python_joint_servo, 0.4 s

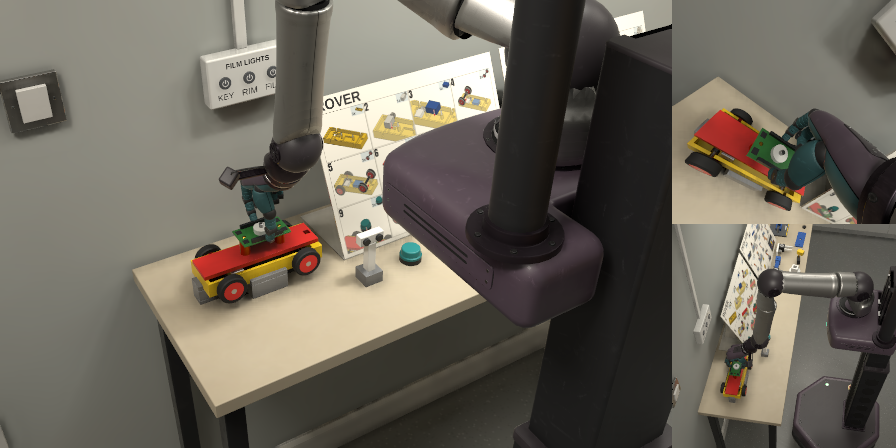R joints -22 74 -2 98 21 -29 -1, 541 147 112, 1 0 -100, 100 1 1, 32, tips 15 13 125, 15 75 125, 6 45 63, -10 42 56, -22 42 51. Torso joints 935. Base. Camera -474 589 884, 71 -41 -57, -51 -86 -1
arm.servo_j([-0.375, 1.297, -0.040, 1.705, 0.368, -0.514, -0.013])
arm.gripper.move(0.032)
arm.move_thumb(0.015, 0.013, 0.125)
arm.move_index(0.015, 0.075, 0.125)
arm.move_middle(0.006, 0.045, 0.063)
arm.move_ring(-0.010, 0.042, 0.056)
arm.move_little(-0.022, 0.042, 0.051)
torso.move(0.935)
base.move(0.000, 0.000, 0.000)

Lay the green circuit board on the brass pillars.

arm.servo_j([-0.374, 1.316, -0.039, 1.690, 0.366, -0.517, -0.011])
arm.gripper.move(0.017)
arm.move_thumb(0.016, 0.027, 0.123)
arm.move_index(0.016, 0.062, 0.123)
arm.move_little(-0.022, 0.042, 0.050)
